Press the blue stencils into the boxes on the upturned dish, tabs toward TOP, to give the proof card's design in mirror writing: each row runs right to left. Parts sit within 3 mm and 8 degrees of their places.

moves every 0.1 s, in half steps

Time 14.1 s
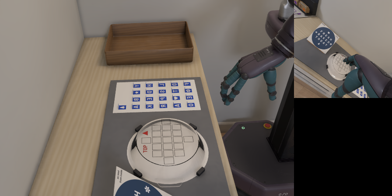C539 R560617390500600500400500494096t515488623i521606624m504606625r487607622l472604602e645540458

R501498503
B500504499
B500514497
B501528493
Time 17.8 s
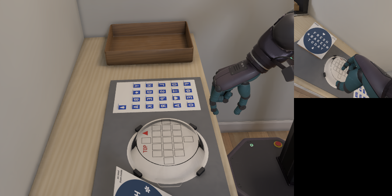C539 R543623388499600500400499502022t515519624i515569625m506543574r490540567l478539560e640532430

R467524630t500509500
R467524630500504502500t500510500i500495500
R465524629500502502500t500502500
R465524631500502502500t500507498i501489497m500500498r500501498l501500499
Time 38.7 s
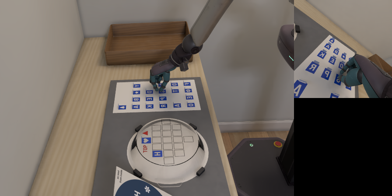C539 R504679485493600501401493510000t515539624i516555626m506544574r490540566l478539560e573551474

Rt500504500i501495500
R502488500t500502499i500497499
R502470500t501505497i501493497m500500498r500501498l501500498
R501450488t501506497m500500497r500500497
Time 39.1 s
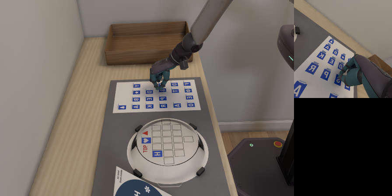C539 R504677485493600501401493510000t515540624i517552625m506544573r490540565l479539559e574549474

R498436467t500508498i501493498m500500497r500500497l501500497
R495436437i501494498m500500497r500500497
R492444407m500500497r500500497l501500497
R493456389500502500500m500500497r500500497
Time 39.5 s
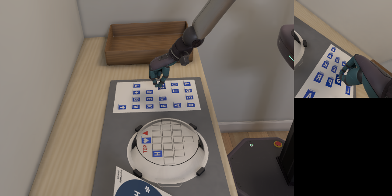C539 R503666473493600501401493510000t515541624i517553626m506544569r490540561l479539556e580543467

R492466378
R492474376t501506498i501492498m500500497r500501498l500501498
R490480376
R490482376
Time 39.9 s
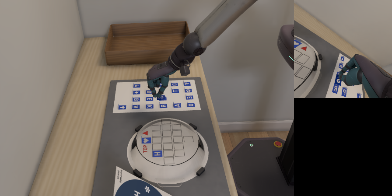C539 R501662451493600501401493511000t515541624i516552626m506544566r490541559l479540553e588544447

R490486376i501493497m500501498r500501498l500501499
R491488374
R491492374
R491494374
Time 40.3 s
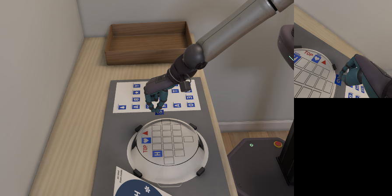C539 R499660429493600501401493511000t515541624i516552625m506545564r490541557l479541552e596551431

R492498374
R491500380
R493502387500502502500
R493508405
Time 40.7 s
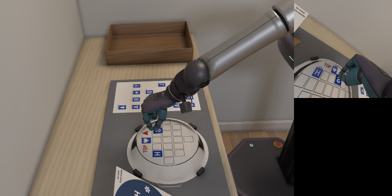C539 R497661408493600501401493512000t515541624i516552625m506545564r490541557l479541552e602562419

R496516427
R497522454
R499524479
R501520494
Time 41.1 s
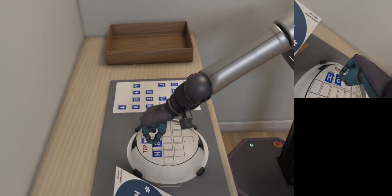C539 R497665400493600501401493512000t515541624i516552625m506545564r490541557l479541552e603570415

hold
hold
hold
R501504504500498500500
R501512504
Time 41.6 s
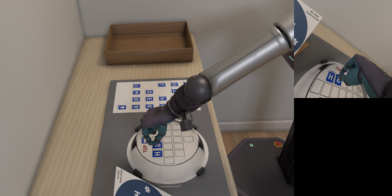C539 R497666399493600501401493512000t515541624i516552625m506545564r490541557l479541552e603571414

R499516504500498500500
R501516502
R501508502
R501506502
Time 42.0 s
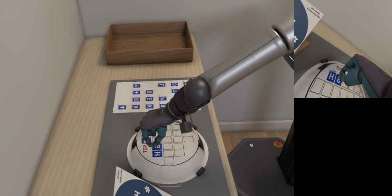C539 R496668400493600501401493511000t515541624i517552625m506545564r490541557l479541552e602572414

R501506502
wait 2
Rt501503499i501497499
R501508502t500499500i500499500
R501506502t500498500i500502500
R501502502t500496500i499504500
R503484503t500492500i499508499m500500502r500500502l500500502
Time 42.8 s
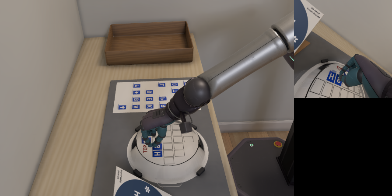C539 R496668400493600501401493511000t515540624i516554625m506545564r490541557l479541552e602572414

R502466509t500491501i499507500m500499505r500498503l500500503
R499454535m500500504r500499506l500499503
R499458570t501499500m500499506l500500503
R494474604m500499505l500500502
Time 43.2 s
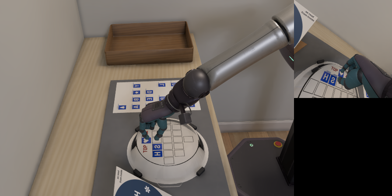C539 R496663405493600501401493511006t515532624i516561625m506544570r490540563l478540556e602566417

R492486624t500501500r500500502l500500502
R491496634m500500502r500500502
R492500636
R492504636l500499501
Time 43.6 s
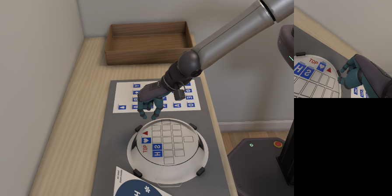C539 R494661427493600501401493511005t515532624i516561625m506543574r490540565l478540558e595556428

R492508636l501499502
R492512636l500499501
R492518636l500500501
R491526634
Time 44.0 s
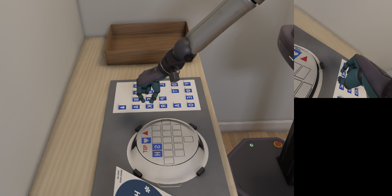C539 R492664450493600501401493511005t515533624i516561625m506543574r490540566l478539560e585550446

R492534628
R493544610
R496552588
R499554553
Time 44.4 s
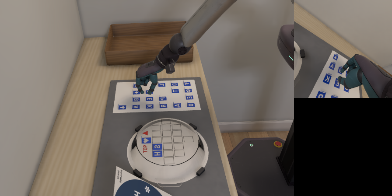C539 R491671470493600501401493511005t515533624i516561625m506543574r490540566l478539560e575551463

R499550527
R502538509
R501526502
R502514500
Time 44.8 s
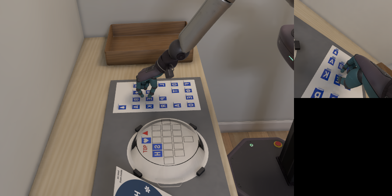C539 R491679473493600501401493511004t515533624i516561625m506543574r490540566l478539560e571556466

hold
hold
hold
Rt500505500i500496500
hold
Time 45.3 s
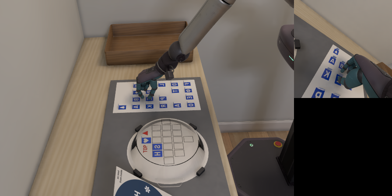C539 R491680473493600501401493511003t515534624i516560625m506543574r490540566l478539560e571557466

Rt500505500i501495500
Rt500505500i501495500
Rt500505500i501495500
Rt500505500i500495500
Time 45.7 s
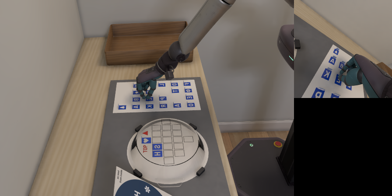C539 R491680473493600501401493511000t515540625i517554626m506543574r490540566l478539560e571557466

R501494502t500504498i500496498l501500499
R501478502t501507497i501493497m500500497r500500497l501500497
R502458499
R504438476t501508498i501492498m500500497r500500497l500500497
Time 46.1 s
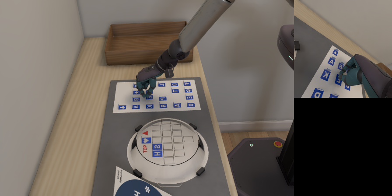C539 R491677473493600501401493511000t515541624i516553625m506543572r491540563l479540557e572555466

R506428450m500500497r500500497l500500498
R509434416m500500497l500500498
R512446394m500500497r500500497l500501498
R512460377
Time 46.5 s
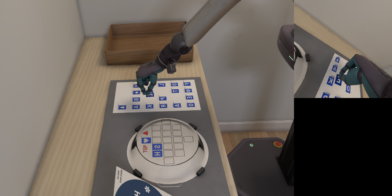C539 R492666461493600501401493511000t515541625i516553626m506543568r491540560l479540555e580549455

R514470371m500500497r499501498l500501498
R514478370
R513484367
R513488367500502500500m500501499r500501499l500500499
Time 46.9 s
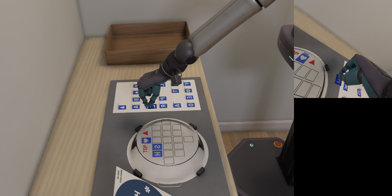C539 R494661438493600501401493511000t515541625i516553626m506543565r490541558l478541553e591552436

R512492369
R515498376
R514502388
R510512410
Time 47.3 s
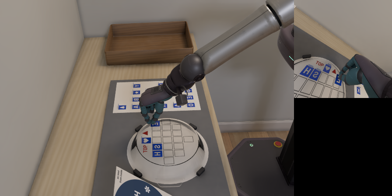C539 R496661415493600501401493512000t515541625i516553626m506544565r490542557l478541552e600561421

R506518435
R505524464
R503524486
R502518499
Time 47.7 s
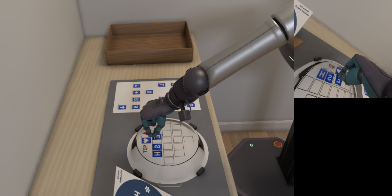C539 R497665407493600501401493512000t515541625i516553626m506544565r490542557l478541552e602567417

hold
hold
hold
R501504502
R501510502
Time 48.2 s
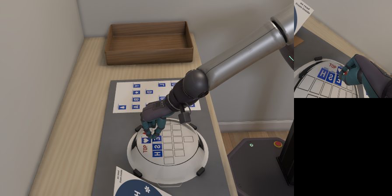C539 R496666407493600501401493512000t515541625i516553626m506544565r490542557l478541552e602568416

R501514502
R501514502
hold
hold
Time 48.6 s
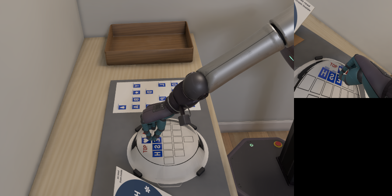C539 R496668406493600501401493512000t515541625i516552626m506544565r490542557l478541552e601570416

hold
R501506502t501504499i501496499
Rt501500500i500501500
Rt500498500i500502500
R501502502t500495500i499504500
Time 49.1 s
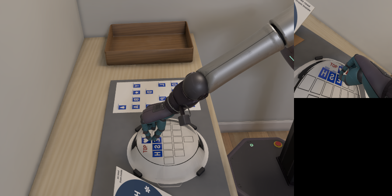C539 R496668406493600501401493512000t514540624i516554626m506544565r490542557l478541552e601570416

R503486503t501491500i499508499m500500502r500500502l500500502
R504466509t501490500i499507500m500501504r500498503l500500503
R507452531m500501504r500499506l500499503
R512452561t500499500m500499506l500500503
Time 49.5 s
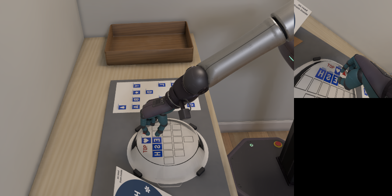C539 R497663409493600501401493512007t515531624i515561626m506545569r490540562l478540555e602566417

R514468592r500500504
R516482615t500502500m500499504l501500502
R518496624r500500502
R521504629500498500500
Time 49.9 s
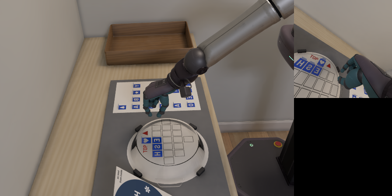C539 R499660428493600501401493512005t515532624i515561626m507544574r490540565l479540558e599555426

R522512627m500500501l500499501
R520518627
R519530622
R518540616l501500501
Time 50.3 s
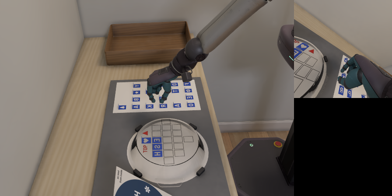C539 R502665450493600501401493511005t515533624i515561626m507544574r490540566l478539559e591547441

R517554597
R513560571
R508560541
R505552520
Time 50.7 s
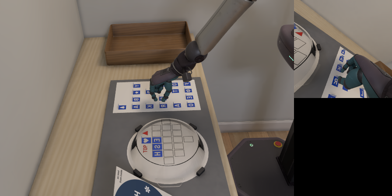C539 R504675462493600501401493511005t515533624i515561626m507544574r490540566l479539559e581549452

R502538507
R501524502
R501512502
hold
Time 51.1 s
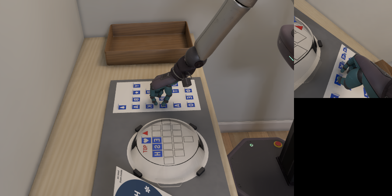C539 R504679462493600501401493511005t515533624i515561626m507544574r490540566l479539559e578553451

hold
hold
Rt500504500i501494500
hold
Rt500504500i501493500
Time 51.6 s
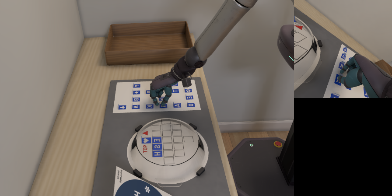C539 R504679462493600501401493511000t515536624i516556626m507544574r490540566l479539559e578553451

Rt500504500i501494499
Rt500504500
Rt500504500i500498500
R502496500t500501500i500499500
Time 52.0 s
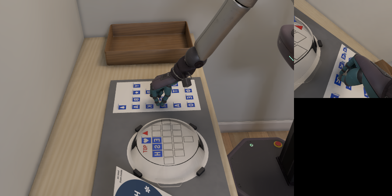C539 R504679462493600501401493511000t515539625i517553626m507544574r490540566l479539559e578553451

R502480500t500505498i501493498m500500498r500500498l500500499
R500460498t500506498i501492497m500500497r500500497l500500497
R500436485t500508497i501491497m500500497r500500497
R496424466t501508498m500500497r500500497l500500498
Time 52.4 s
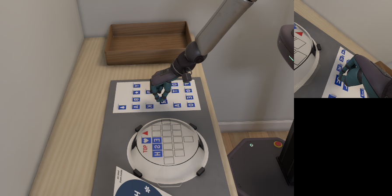C539 R504672461493600501401493511000t515540624i517551626m507544571r490540563l479540557e581550451

R491424436i501493498m500500497r500500497l500500498
R488436410m500500497r500500497l500501498
R484452391
R482464382m500500497r500501498l500501498
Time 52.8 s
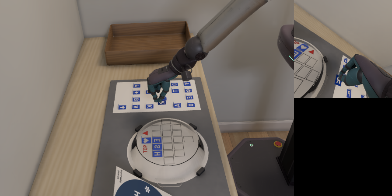C539 R501662445493600501401493511000t515539625i517551625m507544568r490540560l478541554e591546442

R481476378
R483486378500502500500
R484496385m500501498r500501498l500500499
R487504396e523556442
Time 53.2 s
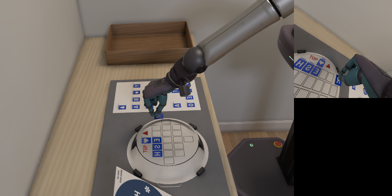C539 R498660423493600501401493512000t515539625i517551625m507544565r490542558l478541553e599554427

R489516419e511552457
R493526445
R497528472
R499526489
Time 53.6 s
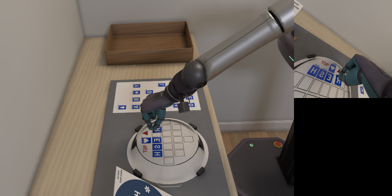C539 R497664414493600501401493512000t515539625i517551625m507545564r490542557l478541552e600563420

R502516500
hold
hold
hold
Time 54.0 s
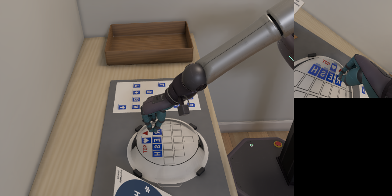C539 R497666414493600501401493512000t515539625i517551625m507545564r490542557l478541552e599564420

hold
R500504502500504500500
R498510501500506500500
R498516500
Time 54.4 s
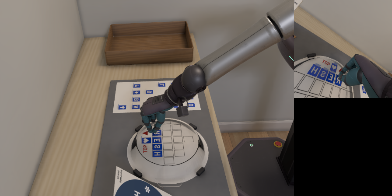C539 R496667414493600501401493514000t515539625i517551625m507545564r490542557l478541552e599566419

R500516500
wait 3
R501506502t501504499i500497499
Rt501500500i500501500
Rt500498500i500502500
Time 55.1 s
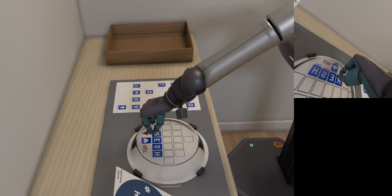C539 R496668413493600501401493514000t514539625i517551625m507545564r490542557l478541552e599567418

R503502505t500496500i499505501
R503486505t500491500i498512500m500499502r500500502l500500502
R506468508t501491500i498514500m500499505r500498503l500500503
R514458528i499509499m500499507r500499506l500499503
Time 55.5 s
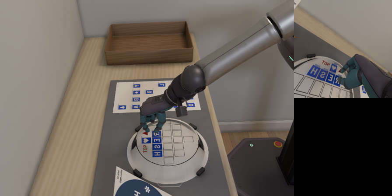C539 R496665414493600501401493514007t515530624i515561625m507544568r490541560l478541555e600566419

R527460556t501500500i500502500m500498504l500500503
R538472588t500503500m500499503r500500504
R545484606i500498500m500500502l500500502
R549492616500498500500r500500502l501498503
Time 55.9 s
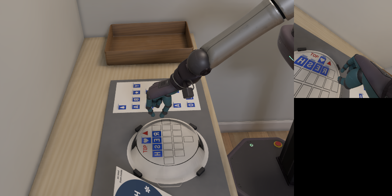C539 R502661429493600501401493514005t515532624i516561626m507543572r490540565l478540558e601555425

R551498616m500501502
R551500618500498500500l501500501
R551502618500498500500l500500501
R551504618
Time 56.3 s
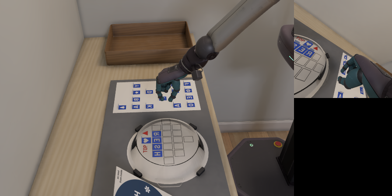C539 R511661449493600501401493513005t515533624i515561626m507543574r490540566l479539560e597544438

R551506616500498500500
R551510616
R551512616500498500500
R551516616
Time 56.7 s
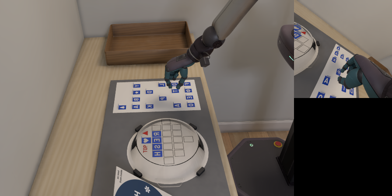C539 R519663469493600501401493512005t515533624i515561626m507543574r490540566l478539560e592537454

R551518616498498500500
R550526614
R548532611498498500500
R542542593500498500500
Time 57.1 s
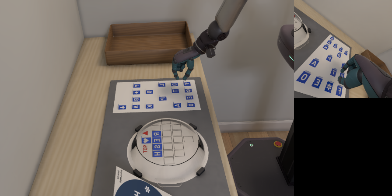C539 R528668489493600500401493511005t515533624i515561626m507543574r490540566l478539560e586536471

R533550574
R522552545e455544524
R509548521e460542504
R502536507e470534495
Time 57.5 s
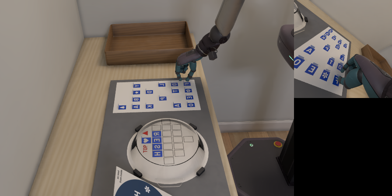C539 R531677496493600500401493510005t515533624i515561626m507543574r490540566l478539560e578542478

R502524500
R502512500500500500500
hold
R501500502
hold
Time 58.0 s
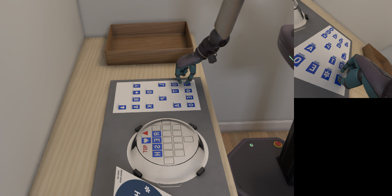C539 R531680496493600501401493510005t515533624i515561626m507543574r490540566l478539560e576545478

hold
Rt500505500i501495500
hold
Rt500505500i501494500
